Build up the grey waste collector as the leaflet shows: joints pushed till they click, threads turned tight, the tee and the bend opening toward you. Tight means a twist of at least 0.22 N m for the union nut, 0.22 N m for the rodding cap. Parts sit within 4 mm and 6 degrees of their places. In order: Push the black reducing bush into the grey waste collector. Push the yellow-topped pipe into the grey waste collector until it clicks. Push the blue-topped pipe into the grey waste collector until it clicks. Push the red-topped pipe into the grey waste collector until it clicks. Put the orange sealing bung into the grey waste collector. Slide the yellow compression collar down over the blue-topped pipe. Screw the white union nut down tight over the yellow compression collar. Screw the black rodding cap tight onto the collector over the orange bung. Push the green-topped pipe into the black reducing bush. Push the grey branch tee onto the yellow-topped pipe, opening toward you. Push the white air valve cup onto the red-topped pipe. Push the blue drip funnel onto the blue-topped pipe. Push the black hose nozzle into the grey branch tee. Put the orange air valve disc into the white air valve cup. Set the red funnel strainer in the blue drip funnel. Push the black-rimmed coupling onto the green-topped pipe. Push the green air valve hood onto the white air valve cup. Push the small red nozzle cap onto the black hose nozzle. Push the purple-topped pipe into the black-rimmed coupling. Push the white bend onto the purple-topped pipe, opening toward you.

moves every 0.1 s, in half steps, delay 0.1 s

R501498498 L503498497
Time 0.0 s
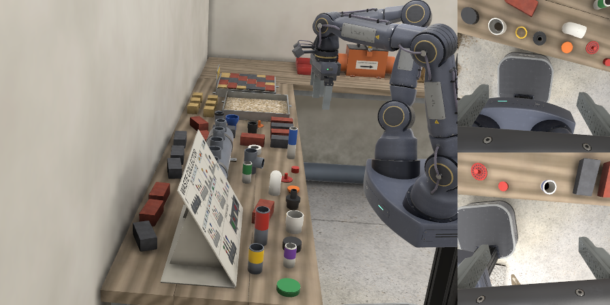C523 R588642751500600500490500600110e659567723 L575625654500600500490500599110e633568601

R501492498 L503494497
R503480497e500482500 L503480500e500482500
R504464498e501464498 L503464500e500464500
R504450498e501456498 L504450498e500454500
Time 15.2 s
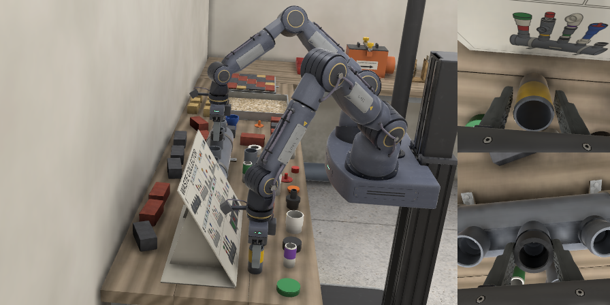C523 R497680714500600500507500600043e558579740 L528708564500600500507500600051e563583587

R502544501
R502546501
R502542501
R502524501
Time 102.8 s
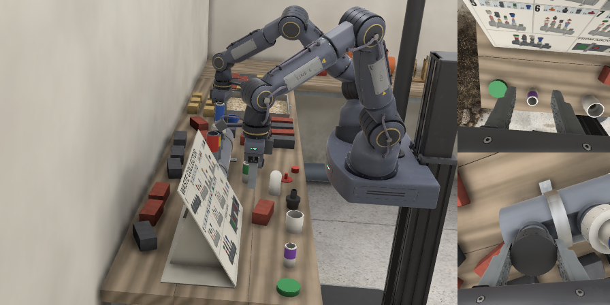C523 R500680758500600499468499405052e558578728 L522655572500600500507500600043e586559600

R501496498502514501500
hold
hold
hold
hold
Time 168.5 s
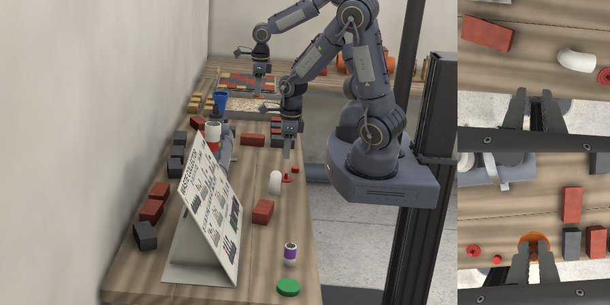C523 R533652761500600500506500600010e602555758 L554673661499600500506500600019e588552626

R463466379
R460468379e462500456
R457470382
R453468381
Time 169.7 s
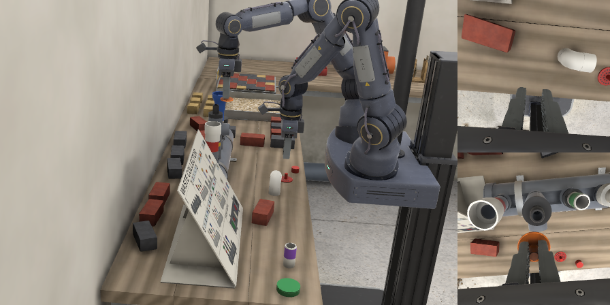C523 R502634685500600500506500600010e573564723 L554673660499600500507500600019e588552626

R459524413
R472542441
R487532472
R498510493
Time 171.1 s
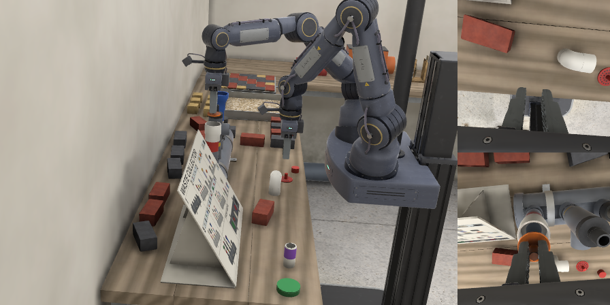C523 R494641669500600500506500600010e562578708 L553673661500600500507500600019e588552626

R502518501
R502536501
R502540501
R503532500
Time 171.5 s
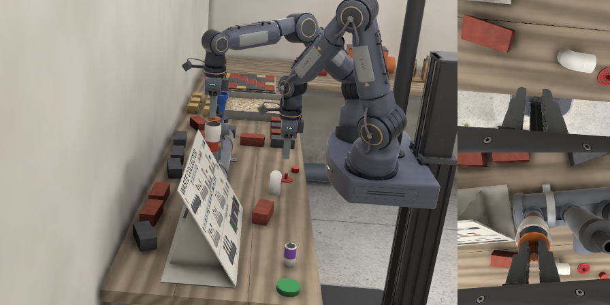C523 R494646669500600500506500600010e562579708 L553673661500600500507500600019e588552626

R503532500
R502534501
R502532501
R502524501500500500510
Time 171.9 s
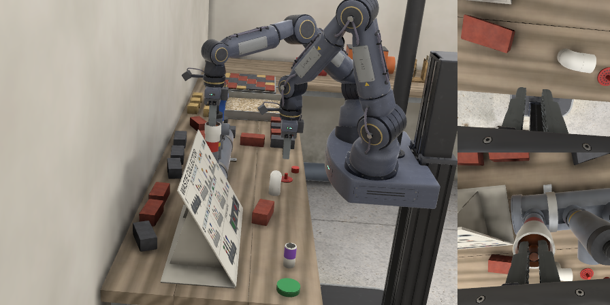C523 R494653669500600500506500600010e561580708 L553673661500600500507500600019e588552626

R504510501500500500509
R504502501
hold
hold
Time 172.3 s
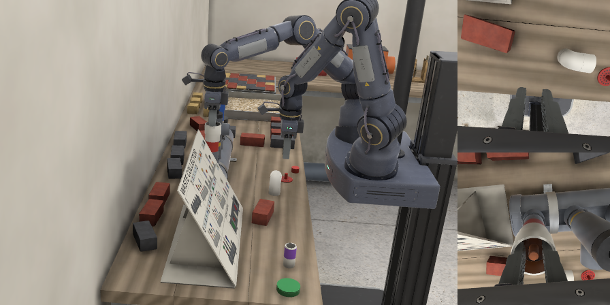C523 R494655669500600500506500600020e560581708 L553673661500600500507500600019e588552626

R502498501
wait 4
R502466501
R503430503
R502400510
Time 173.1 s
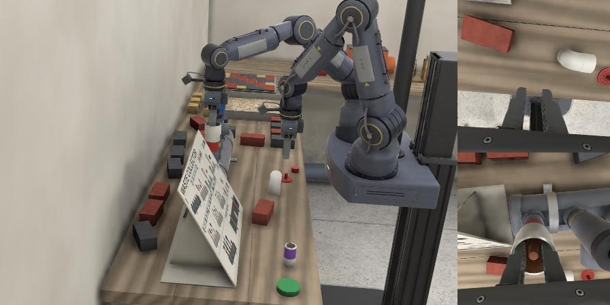C523 R494653669500600500506500600019e561580708 L553673661500600500507500600019e588552626

R497400524502502501503
R488434556500504503500
R481480588500508503505
R476518612500512506500
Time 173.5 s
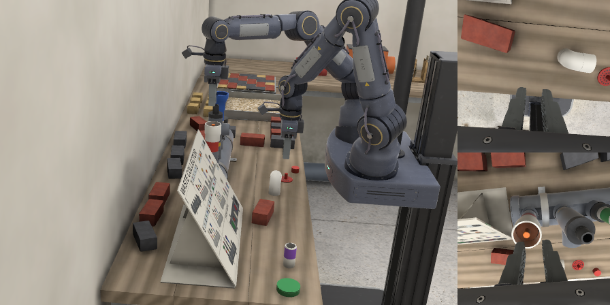C523 R493635674499600500508500600022e563577711 L553673660500600500507500600019e588552626

R472534619502514507500
R474542624502516507500
R474544624502518510504
R472542619502520510500
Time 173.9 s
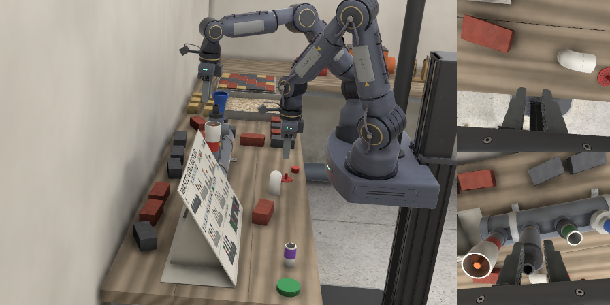C523 R487641699495600501518500598024e564573724 L553673661500600500507500600019e588552626

R472540619504522511503
R474542624504522511500
R475542625504522511503
R480542626505524512500
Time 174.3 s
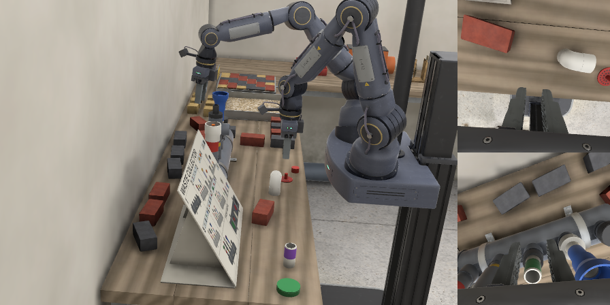C523 R480650725488599504533500594031e563573734 L553673661500600500507500600019e588552626

R485544626505524512500
R492542621506524511500
R497544625506526511505
R504544626508526512500
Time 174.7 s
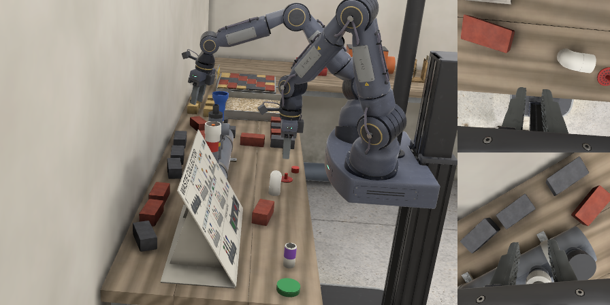C523 R476660751481598510549500587034e562576743 L553673661500600500507500600019e588552626

R511544627509526511503
R516542624508526509500
R522542623508524509500
R529542624509524511500
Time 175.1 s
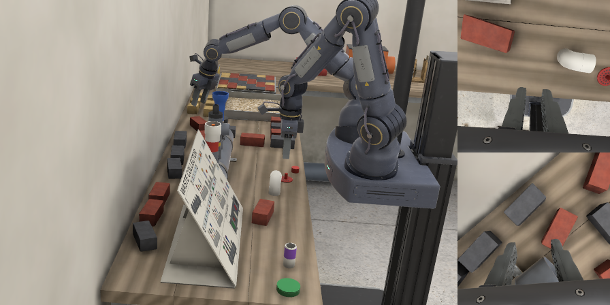C523 R478670778477595520565500576042e560579750 L553673661500600500507500600019e588552626

R534540618511524509505 L505500504
R537540618509522508500 L507508528500490503500
R540540618508522507500 L514520557501478508500
R540542618508520507500 L518532588500462516500e506506614
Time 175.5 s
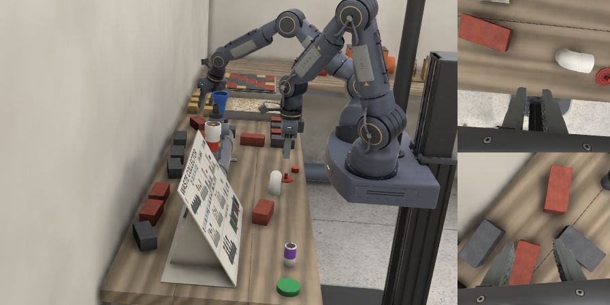C523 R484679805475592530577500564047e560584759 L554674663499600500504500600019e587552628

R540542618509520505503 L522538608498448520500
R542542622509518505500 L524542615494436524500
R542540619509516505500 L524544612492430525500
R538538608507514504500 L524546609489432525500
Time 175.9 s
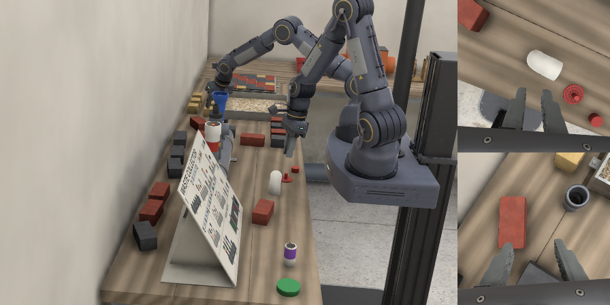C523 R492689830476589539586500552050e559593769 L558682684486599495469501595019e593556658

R533532593506512502500 L524550603489436522500
R523522565 L522556584491450516500
R514510536503504503500 L518554561494466510500
R506502511 L510534531496482505500
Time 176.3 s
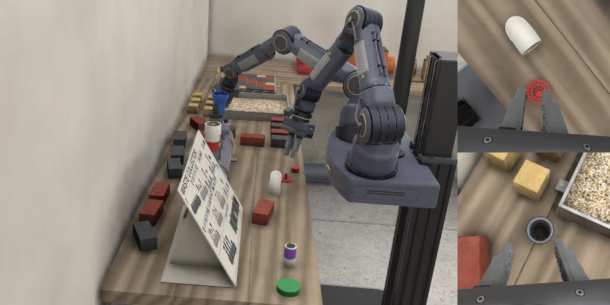C523 R499696851478587544589500545050e560603779 L562692706477595478430500572019e609572690

hold
R501496498
hold
hold
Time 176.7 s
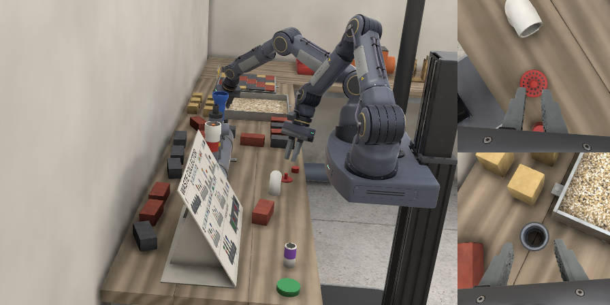C523 R499697852478587545590501544050e560604779 L563697710477594474425500566019e610577695

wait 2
R501496496
R502496494 L501498496
R502496494
hold
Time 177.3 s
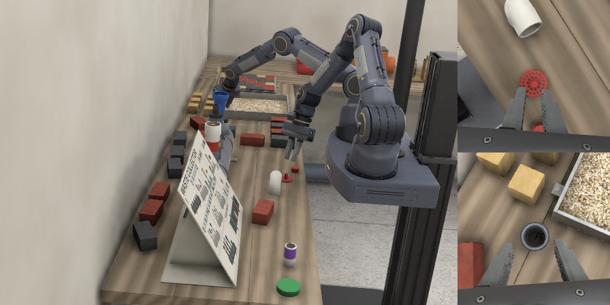C523 R499697852478587544590501544050e560604779 L563697710477594474425500566019e610577695

hold
L498518496
L495538493
L491550492
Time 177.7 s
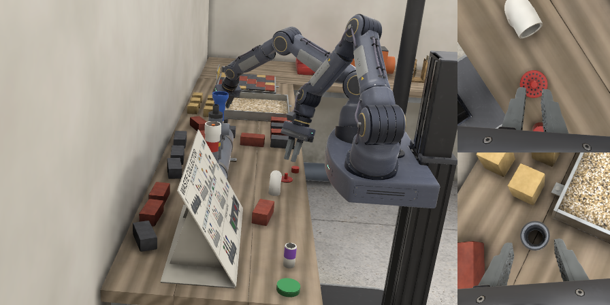C523 R499697852478587545590501544050e560604779 L563698710477594474425500566019e610578696

L491552492
L494550492
L497542492
L498524493
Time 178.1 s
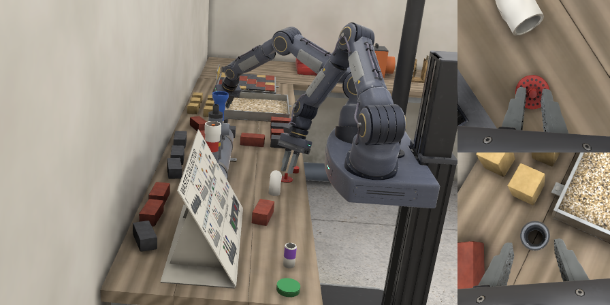C523 R499697852478587545590501544050e560604779 L561709708477594474425500566019e607586701

hold
hold
L501498498502500501481
hold
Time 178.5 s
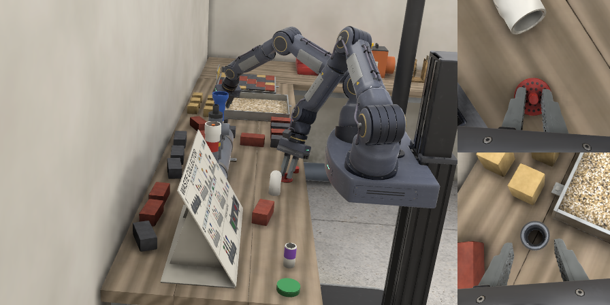C523 R499697852478587545590501544050e560604779 L561712708477594474425500566019e606588702

L501498498500500500500
hold
hold
hold
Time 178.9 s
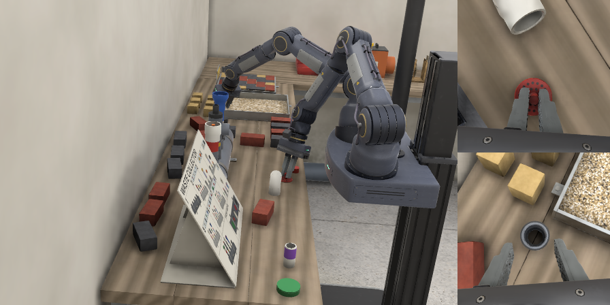C523 R499697852478587545590501544050e560604779 L561712708477594474425500566011e606588702

hold
hold
L501472498
L501442498
L497414503500508500500
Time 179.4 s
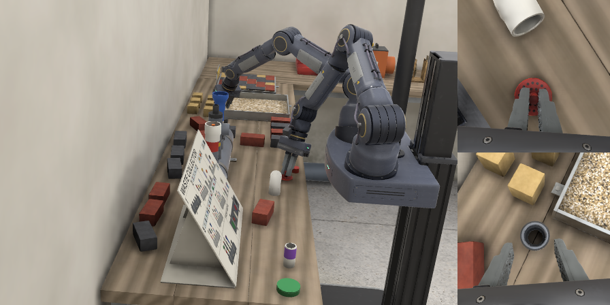C523 R499697852478587544590501544050e560604779 L560708708477594475425500566011e606586701

L491396508500516500500
L480386517500520500500
R501496498 L470386525500524500500
L462392531499528502500
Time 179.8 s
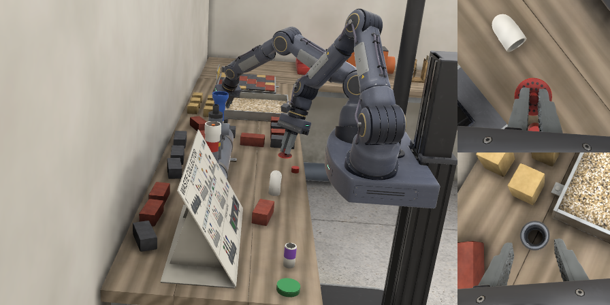C523 R499697852478587545590501544050e560604779 L557686711475594478433500575011e609572690

L457400534499532502500
L447406536500534500500
L433408537500536500500
L424414535500536500500
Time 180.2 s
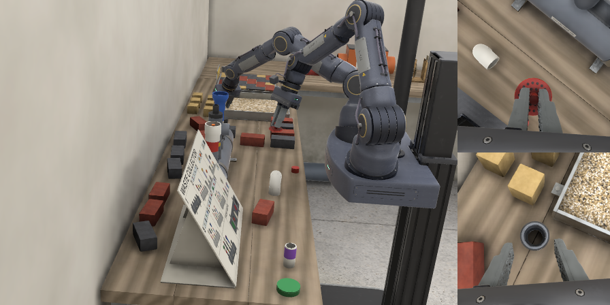C523 R499696852478587545590501544050e560604779 L547666718470594484453500588011e606564680

L419416535500536500500
L414424534502536501500
L410428533500536503500
L407434530499534502500
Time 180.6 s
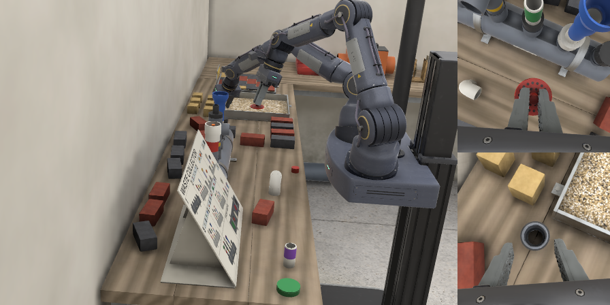C523 R499696852478587545590501544050e560604779 L528648726467594493478500598011e596562674

L408438529500530500500
L403440529502528501500
L408450529502524501500
L425474522502518501500
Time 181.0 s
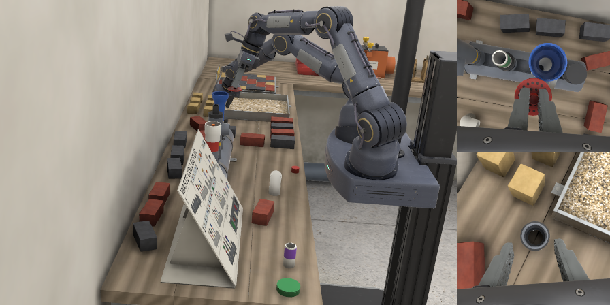C523 R499696852478587545590501544050e560603779 L508636732466594500500500600011e582568674

L447496515502512501500
L475502507
hold
hold
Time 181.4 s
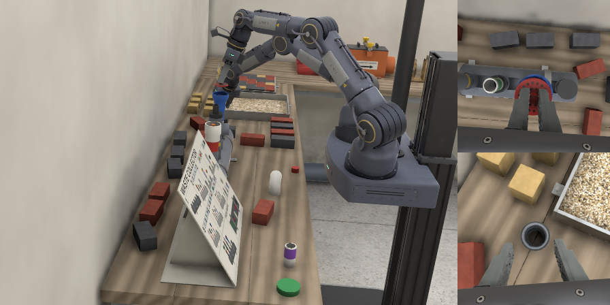C523 R499697852478587545590501544050e560603779 L498634736466594503507500600011e573576677

hold
hold
hold
R500516503 L500516500
R498536511 L500534503
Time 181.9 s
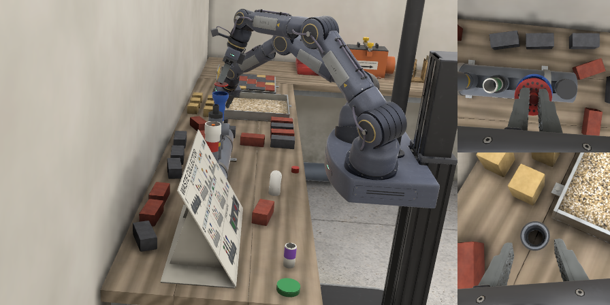C523 R499697852478587545590501544050e560603779 L498634736466594503507500600011e573576677

R497548516 L500538503
R495548514 L501528498
R495542512 L503520497
R496536510 L503518497
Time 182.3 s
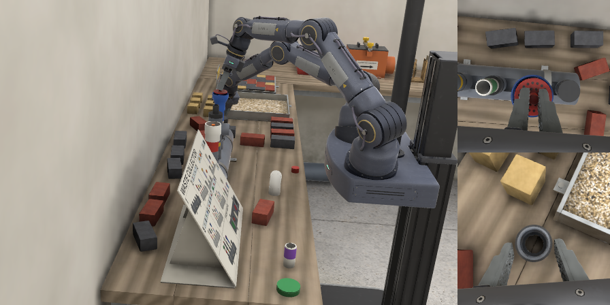C523 R498707855478587544590500544050e559613782 L498642736466594503507500600011e573578678

R499520504 L503518497
L503518497
hold
L503502497
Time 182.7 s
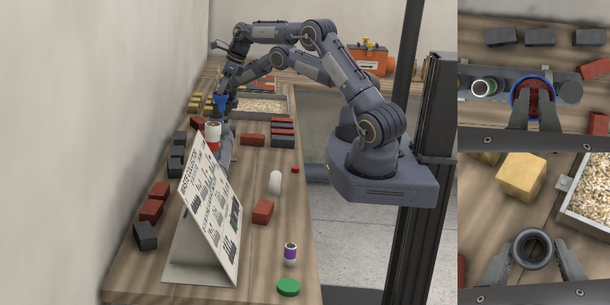C523 R498711857478587544590501544050e559619783 L498646736466594503507500600011e572578678

R501498498500500500460 L503500497500500500510
R501498498500500500460 L503500497500500500509
R501498498500500500460
hold
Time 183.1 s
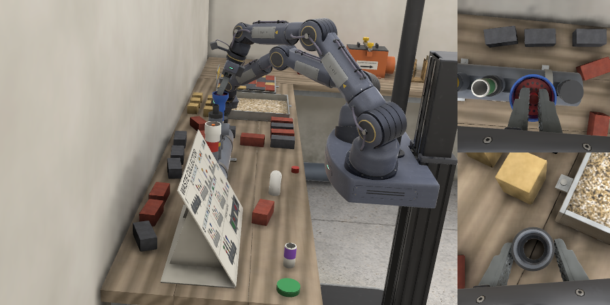C523 R498711857478587544590501544050e559619783 L498646736465594503507500600011e572578678

R503496497500500500460
R503496497500500500490
R503496497500500500490
R501498498500500500490
hold
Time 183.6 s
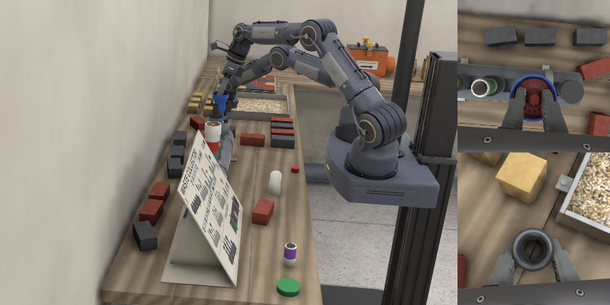C523 R498711857478587544590500544038e559619783 L498646736466594502507500600020e572578678

hold
hold
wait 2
R503468497 L503468497
R501436496 L505442488
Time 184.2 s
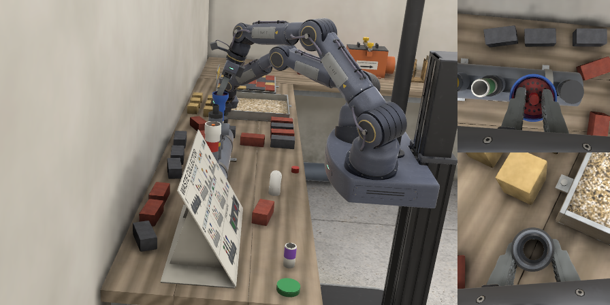C523 R498711857478587544590500544038e559619783 L498646736466594502507500600020e572578678

R501398490502496501500 L514438457498500499500
R504386480500492500500 L522458421500500497504
R502380462500490500500 L527484393501500496500
R501384445500488500500 L530506378500500494507
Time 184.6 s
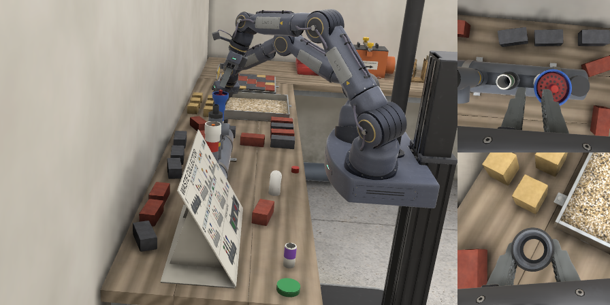C523 R498690854476587544588501547038e561605781 L501635725467594503507500600020e575570671

R501398426501486498500 L533524377
R502408413500486500500 L532530379498500496508
R501420402500486500500 L532534379498500493500
R499430392498484499500 L533538377499500492504
